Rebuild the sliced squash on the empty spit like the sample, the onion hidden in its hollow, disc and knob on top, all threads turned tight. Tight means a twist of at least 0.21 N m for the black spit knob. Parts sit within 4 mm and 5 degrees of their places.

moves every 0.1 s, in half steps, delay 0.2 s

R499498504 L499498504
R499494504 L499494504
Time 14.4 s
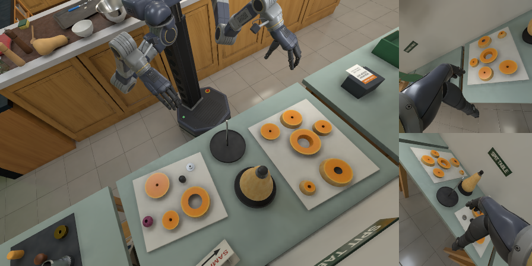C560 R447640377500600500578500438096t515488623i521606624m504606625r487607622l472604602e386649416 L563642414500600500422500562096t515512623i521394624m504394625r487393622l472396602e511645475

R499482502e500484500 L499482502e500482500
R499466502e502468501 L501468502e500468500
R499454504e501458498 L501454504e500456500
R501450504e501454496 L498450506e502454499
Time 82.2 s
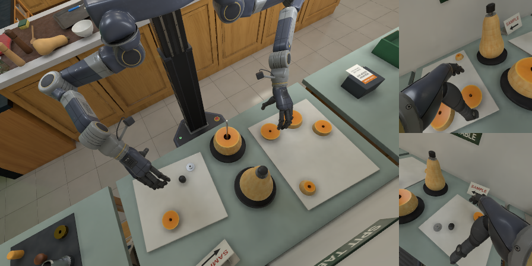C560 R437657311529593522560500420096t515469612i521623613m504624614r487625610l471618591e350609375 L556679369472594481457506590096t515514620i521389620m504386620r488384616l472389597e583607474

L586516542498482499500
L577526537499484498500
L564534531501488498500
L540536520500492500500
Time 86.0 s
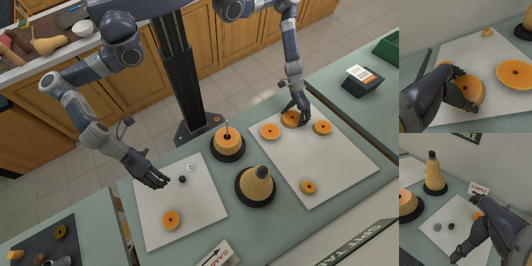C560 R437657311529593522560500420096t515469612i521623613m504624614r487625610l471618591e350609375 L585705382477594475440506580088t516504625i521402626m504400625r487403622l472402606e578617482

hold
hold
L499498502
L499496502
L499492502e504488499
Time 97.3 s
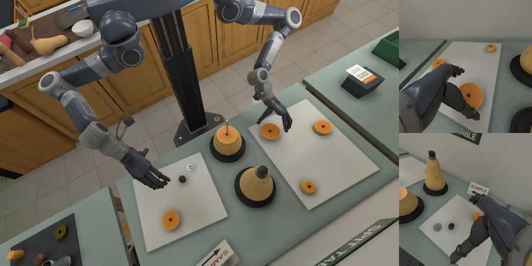C560 R437657311529593522560500420096t515469612i521623613m504624614r487625610l471618591e350609375 L557691365485591460408503540096t515517621i521390623m504390623r487389619l472391599e578632463

Lr502544450l506557458
Lt500498501m501502501r501514462l501528456
hold
Lr501500495l501499492
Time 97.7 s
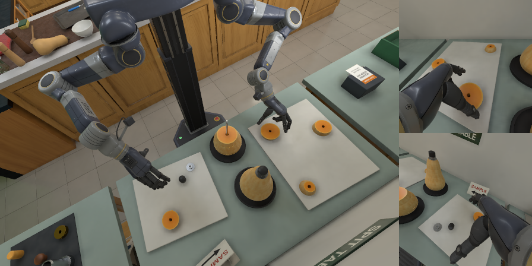C560 R437657311529593522560500420096t515469612i521623613m504624614r487625610l471618591e350609375 L557691365485591460408503540096t515514622i523393624m506393625r489459583l477457587e578632463

L499502502r501500498l501500496
L498518501500498500500r500500499l501500498
L498536501t500496501i500505501m500504500e493516494
L499546502t500495501i500505501m500505500e491518495
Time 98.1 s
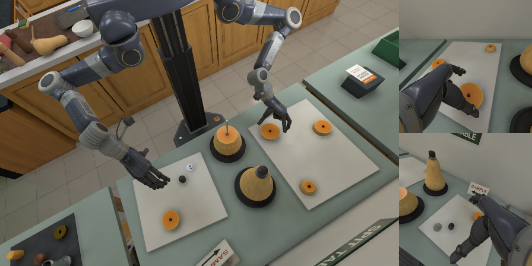C560 R437657311529593522560500420096t515469612i521623613m504624614r487625610l471618591e350609375 L557692365485591460408503540096t515512623i524395625m506394625r490460567l478461561e578632463

L499550504i500503500m500505500e488520497
L499542504t500494501m500505500
L499530502t500494500m500505500
L499518502i500492498m500505500
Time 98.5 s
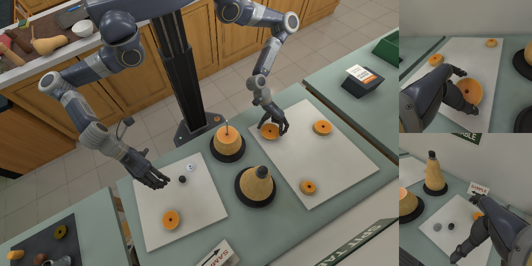C560 R437657311529593522560500420096t515469612i521623613m504624614r487625610l471618591e350609375 L556701365486591460408503539091t515507624i523404627m506398625r490460566l479461560e576636462

Lt499500500m500505500
Lm500501500
Lt500489501i500502500m500504500r500500499l500500499
Lt501478501i500508502m500508500r500500497l500500497
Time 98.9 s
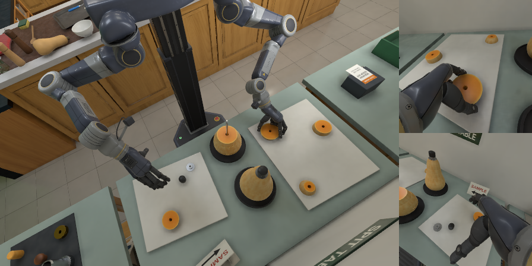C560 R437657311529593522560500420096t515469612i521623613m504624614r487625610l471618591e350609375 L556705365486590460408503539088t515504624i523398626m506403625r490460566l479461560e575639462

Lt501473500i500510502m499513500l501500497
Li499509502m499514500r500500497
Li499510502m500514499r500500497l501499497
hold
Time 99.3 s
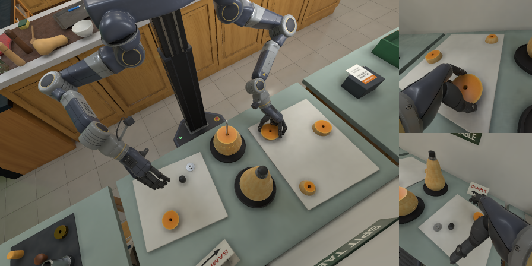C560 R437657311529593522560500420096t515469612i521623613m504624614r487625610l471618591e350609375 L556705365486591460408503539082t515499625i524400626m506404625r490460564l479461558e575639462

Lr500500497l500500498
Lt500477500r500499497l500500498
hold
Lr500499497l500499498
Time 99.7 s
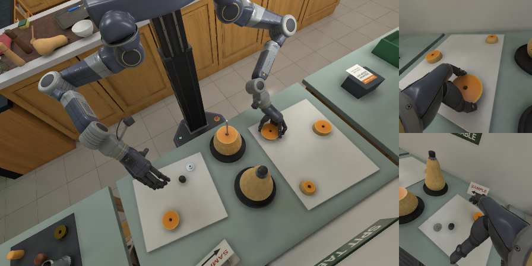C560 R437657311529593522560500420096t515469612i521623613m504624614r487625610l471618591e350609375 L556705365486591460408503539080t515499625i523402626m507406625r490460560l479460554e575639462

hold
L499496502
L499472502t502477500r500499499l500499499
L500444500501500504500
L494422492500500513500e525460495
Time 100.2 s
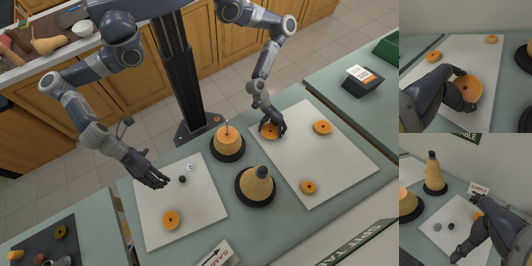C560 R437657311529593522560500420096t515469612i521623613m504624614r487625610l471618591e350609375 L556705365486591460408503539080t514499624i523402627m507406625r490459557l478459552e575638462

L488414484499500523500i499507502r499499499e525454487
L483430478501500532500e521460485
R501496502 L480448475502500536500e517470486
R507474504499500496500 L479456473501500538500e513474485
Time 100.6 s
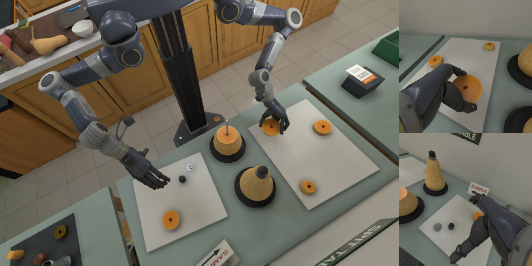C560 R437657311529593522560500420096t515469612i521623613m504624614r487625610l471618591e350609375 L555690363477589460408494538080t515499624i523402627m506406625r490458556l478458551e579631461

R515446505500502492500 L479458473499500537500e511476484
R521420506501502490500 L481458473499500537500
R525406507500502485500 L481458473501500538500
R527400506501504484500e503472488 L479458473501500538500
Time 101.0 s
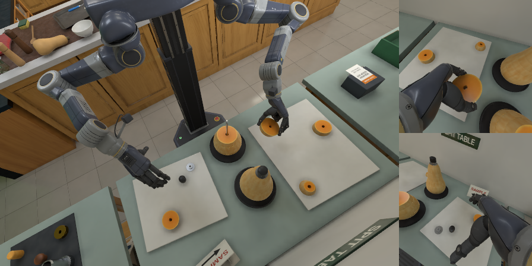C560 R439652311532592522560498420096t515469612i521623613m504624614r487625610l471618591e350608375 L549679356454580461413468538079t515498625i523402627m506405625r490458556l478458551e582625458

R529398507503504484500e505464485 L478458475501500538500
R529398507503502484500e505470483 L478458475501500538500
R527400506503502484500e505472483 L478460475499500537500
R527400506501504484500e507468483 L476460474499500537500e498508491
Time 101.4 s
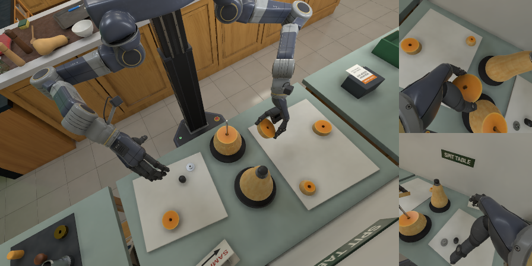C560 R446630312542588522557493418096t515469612i521623613m504624614r487625610l471618591e350601373 L544670350433564462426444537079t515498625i523402627m506405625r490458556l478458551e583623455

R527398506501504484500e510464482 L476460474501500538500e494518477
R527400508503502484500e512466481 L476460474501500538500e492526472
R529400507503502484500e515464479 L476460474501500538500e491524474
R529400507501504484500e515462479 L476460474501498538500e490520472
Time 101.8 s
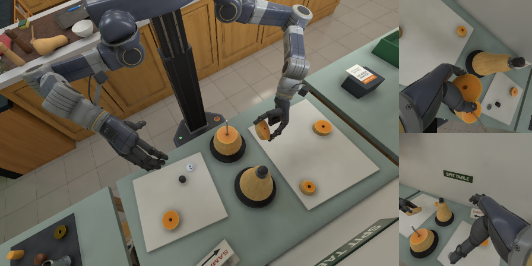C560 R452607313553582521554487417096t515469612i521623613m504624614r487625610l471618591e351594369 L538660344418542462445425537079t515498625i523401627m506405625r490458556l478458551e582625450

R529400509501504484500e516464480 L476462474501498538500e488522471
R531402507501504482500e519468477 L476462474499500537500t500478500r500499500e488522471
R539410509502504478500e523488465 L476462474499500537500e486524471
R551442511502504471500e518510468 L474460474501500538500e484522470
